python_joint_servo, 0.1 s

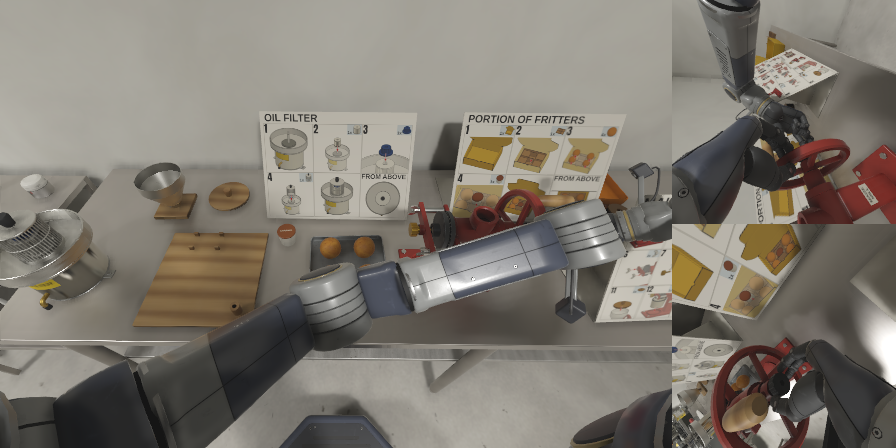R joints 68 68 -65 42 105 -97 53, 501 -429 990, 7 99 -14, 34 -16 -93, 34, tips 14 21 124, 24 71 126, 6 69 125, -10 42 56, -22 41 51. L joints -50 70 -41 46 11 -59 -22, 442 -393 1055, 68 -1 -73, 1 100 0, 12, tips 16 -33 124, 24 -60 125, 7 -60 124, -10 -43 56, -22 -42 51. Torso joints 621. Base. Head 0 50. Camera 112 -4 1478, 64 0 -77, 0 -100 0
right.servo_j([1.190, 1.182, -1.143, 0.726, 1.826, -1.684, 0.932])
right.gripper.move(0.034)
right.move_thumb(0.014, 0.021, 0.124)
right.move_index(0.024, 0.071, 0.126)
right.move_middle(0.006, 0.069, 0.125)
right.move_ring(-0.010, 0.042, 0.056)
right.move_little(-0.022, 0.041, 0.051)
left.servo_j([-0.868, 1.221, -0.720, 0.800, 0.193, -1.024, -0.381])
left.gripper.move(0.012)
left.move_thumb(0.016, -0.033, 0.124)
left.move_index(0.024, -0.060, 0.125)
left.move_middle(0.007, -0.060, 0.124)
left.move_ring(-0.010, -0.043, 0.056)
left.move_little(-0.022, -0.042, 0.051)
torso.move(0.621)
base.move(0.000, 0.000, 0.000)
head.move(0.002, 0.871)

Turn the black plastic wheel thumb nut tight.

right.servo_j([1.191, 1.182, -1.143, 0.729, 1.826, -1.684, 0.932])
right.gripper.move(0.037)
right.move_thumb(0.015, 0.020, 0.124)
right.move_index(0.024, 0.073, 0.126)
right.move_middle(0.006, 0.073, 0.125)
right.move_ring(-0.010, 0.041, 0.060)
right.move_little(-0.022, 0.040, 0.054)
left.servo_j([-0.868, 1.220, -0.720, 0.805, 0.193, -1.028, -0.380])
left.gripper.move(0.000)
left.move_thumb(0.019, -0.061, 0.112)
left.move_index(0.021, -0.044, 0.119)
left.move_middle(0.005, -0.046, 0.117)
left.move_little(-0.021, -0.041, 0.052)
